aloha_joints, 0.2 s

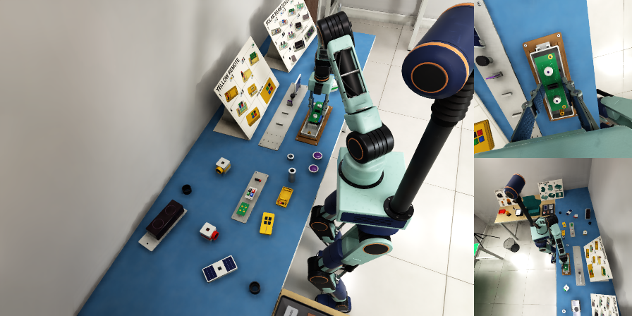R joints 54 42 -22 106 25 37 13, 184 -458 874, 0 0 -100, -97 24 0, 43. Torso joints 396. Base. Camera 230 797 2036, 18 -61 -77, -98 -19 -8
[0.949, 0.738, -0.381, 1.846, 0.433, 0.638, 0.220, 0.31, 0.396, 0.000, 0.000, 0.000]

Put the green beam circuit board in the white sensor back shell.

[0.951, 0.750, -0.373, 1.850, 0.440, 0.622, 0.216, 0.24, 0.396, 0.000, 0.000, 0.000]
